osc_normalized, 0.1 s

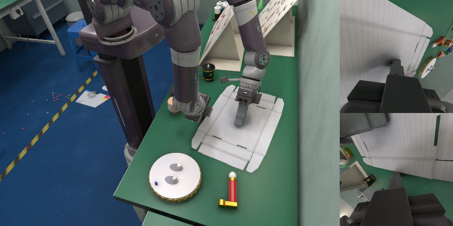R 354 -164 25, -3 62 -79, -8 -78 -61, 0. L 483 -159 15, -1 -62 -79, -2 -79 62, 0. Base. Camera 602 -740 661, -40 58 -71, 87 48 -11

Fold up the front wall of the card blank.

[0.007, 0.000, 0.030, 0.000, 0.000, 0.000, 1.00, 0.000, 0.000, 0.000, 0.000, 0.000, 0.000, 1.00, 0.000, 0.000, 0.000]
